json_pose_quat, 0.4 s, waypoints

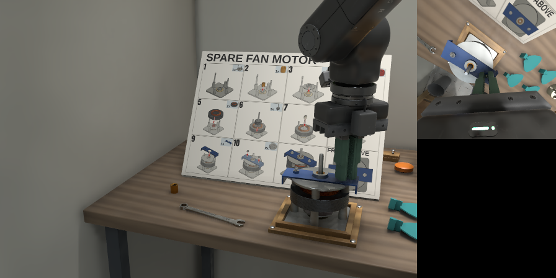R 304 213 100, 0 0 -100, 64 -77 0, 9. Base. Camera -423 157 383, 88 37 -30, 38 -92 -2
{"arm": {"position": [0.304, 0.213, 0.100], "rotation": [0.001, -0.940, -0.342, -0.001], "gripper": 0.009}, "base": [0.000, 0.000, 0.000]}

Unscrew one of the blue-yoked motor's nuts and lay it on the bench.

{"arm": {"position": [0.305, 0.213, 0.101], "rotation": [0.001, -0.695, -0.719, 0.000], "gripper": 0.000}}
